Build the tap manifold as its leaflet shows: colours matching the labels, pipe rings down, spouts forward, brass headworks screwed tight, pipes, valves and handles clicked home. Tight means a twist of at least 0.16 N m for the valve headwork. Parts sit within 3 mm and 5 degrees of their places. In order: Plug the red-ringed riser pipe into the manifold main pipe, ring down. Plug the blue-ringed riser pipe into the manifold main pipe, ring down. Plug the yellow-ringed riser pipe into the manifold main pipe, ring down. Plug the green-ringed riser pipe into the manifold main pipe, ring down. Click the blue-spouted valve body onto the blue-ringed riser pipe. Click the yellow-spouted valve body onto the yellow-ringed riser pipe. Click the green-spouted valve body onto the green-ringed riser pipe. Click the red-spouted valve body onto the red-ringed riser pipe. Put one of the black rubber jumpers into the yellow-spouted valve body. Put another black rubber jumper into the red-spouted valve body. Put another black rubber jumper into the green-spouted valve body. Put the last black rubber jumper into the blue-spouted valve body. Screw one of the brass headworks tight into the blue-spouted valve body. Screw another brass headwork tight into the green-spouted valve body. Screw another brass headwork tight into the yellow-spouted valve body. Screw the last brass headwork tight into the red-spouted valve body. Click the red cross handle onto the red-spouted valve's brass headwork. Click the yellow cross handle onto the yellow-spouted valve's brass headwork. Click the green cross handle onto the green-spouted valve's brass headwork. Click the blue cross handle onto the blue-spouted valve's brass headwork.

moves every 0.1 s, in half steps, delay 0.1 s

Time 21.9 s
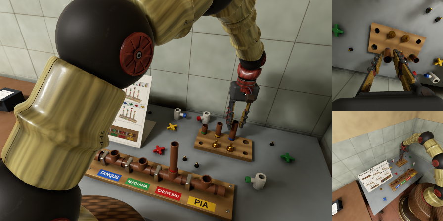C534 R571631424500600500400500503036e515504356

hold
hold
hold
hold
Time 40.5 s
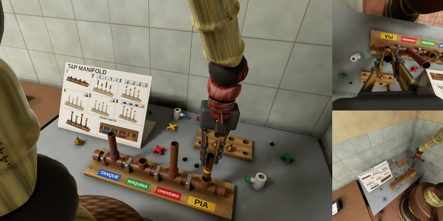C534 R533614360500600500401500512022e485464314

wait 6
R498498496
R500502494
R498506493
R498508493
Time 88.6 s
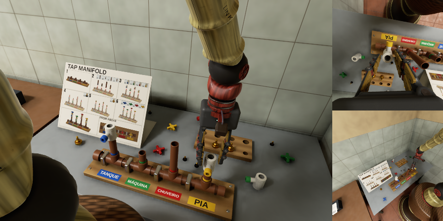C534 R533612359500600500401500512045e482464311

R518448501500512500500
R537452504500526500500
R558474510500544500500
R571504511499558501500
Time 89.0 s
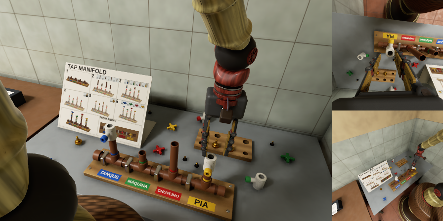C534 R538603360500600500403500524046e483462309

R578524512500566500500
R577536511500568500500
R571542508501566499500
R568546508500566497500
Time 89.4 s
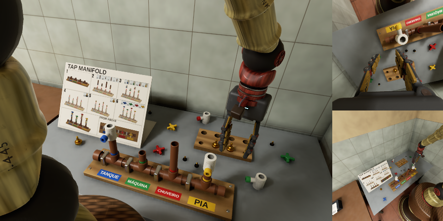C534 R554609363499600500424499565051e496469316

R565550509500568497500
R564552510500568497500
R563554509500568497500
R563554509500564497500
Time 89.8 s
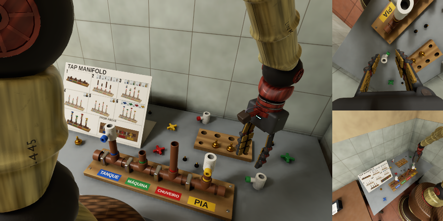C534 R568620365499600499463500593051e509478322

R556554508501550499500
R547552508501534499500
R530544503
R514534499501504496500
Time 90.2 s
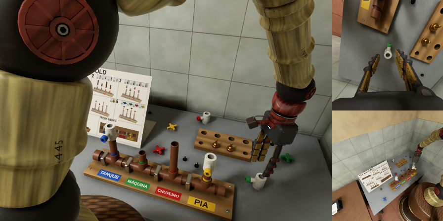C534 R580631367499600499495500600051e519488327

R501520499
R499510499
hold
R499498499
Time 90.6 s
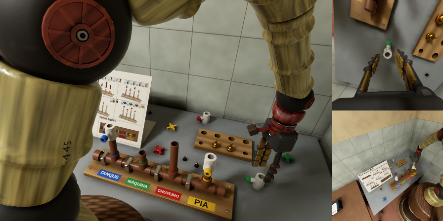C534 R581636367500600500495500600051e521490327

hold
hold
R499504499
R500516497500500500493
R500532497
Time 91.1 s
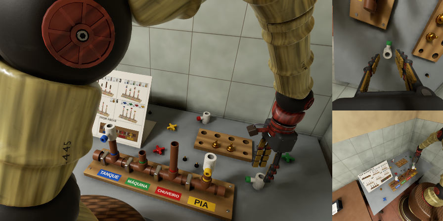C534 R581637368500600500495500600051e521491328

R500540497
R500534497
R499520499
R497506497
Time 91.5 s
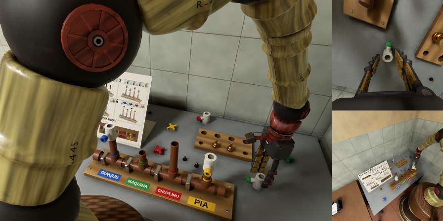C534 R581645367500600500495500600044e524496330

hold
hold
R499496499500500500460
R499498499500500500460
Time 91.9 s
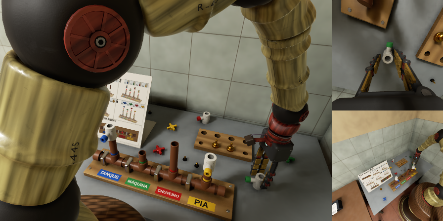C534 R581645367500600500495500600044e524496330

R499496499500500500460
R499496499
hold
R499496499500500500460
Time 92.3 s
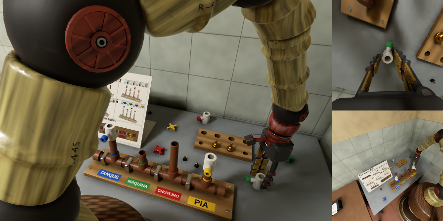C534 R581645367500600500495500600040e524496330

R499496499500500500463
hold
hold
hold
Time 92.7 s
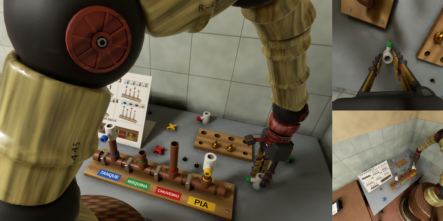C534 R581645367500600499495501600031e524496330

hold
hold
R497492497
R497484497
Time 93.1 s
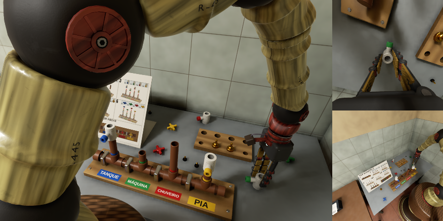C534 R581645367500600500495500600031e524496330

R490466502501498499500
R476452508501496499500
R453446519500486500500
R432448530499476501500
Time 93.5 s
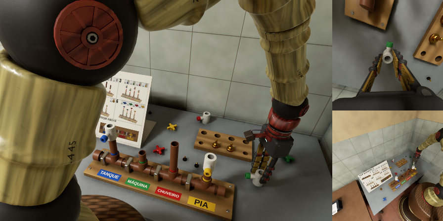C534 R578639369501600500493500600031e519490329

R418454536499466501500
R411460538500462503500
R411466538500460503500
R411470538501460501500
